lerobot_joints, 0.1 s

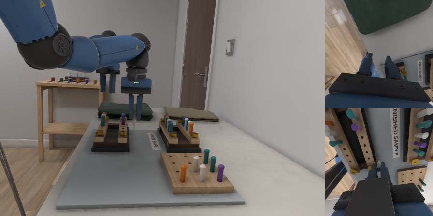R joints -37 23 79 0 -103 -37, 479 79 899, 0 -1 -100, 96 -28 0, 14. L joints 29 16 98 0 -113 -166, 464 431 939, 0 0 -100, 68 -73 0, 38. Torso joints 745. Base. Camera 232 -641 1067, 43 89 -18, 90 -42 7
{"right_j1.pos": -36.6, "right_j2.pos": 23.5, "right_j3.pos": 78.8, "right_j4.pos": -0.4, "right_j5.pos": -102.5, "right_j6.pos": -37.2, "right_grip.pos": 14, "left_j1.pos": 29.2, "left_j2.pos": 15.8, "left_j3.pos": 97.6, "left_j4.pos": -0.2, "left_j5.pos": -113.4, "left_j6.pos": -166.1, "left_grip.pos": 40, "t1.pos": 745.2, "forward.pos": 0.0, "left.pos": 0.0, "turn_left.pos": 0.0}

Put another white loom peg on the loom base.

{"right_j1.pos": -41.8, "right_j2.pos": 28.5, "right_j3.pos": 70.8, "right_j4.pos": -0.1, "right_j5.pos": -99.2, "right_j6.pos": -31.9, "right_grip.pos": 0, "left_j1.pos": 29.2, "left_j2.pos": 15.7, "left_j3.pos": 97.6, "left_j4.pos": -0.2, "left_j5.pos": -113.4, "left_j6.pos": -166.1, "left_grip.pos": 40, "t1.pos": 745.2, "forward.pos": -0.1, "left.pos": 0.0, "turn_left.pos": 0.0}
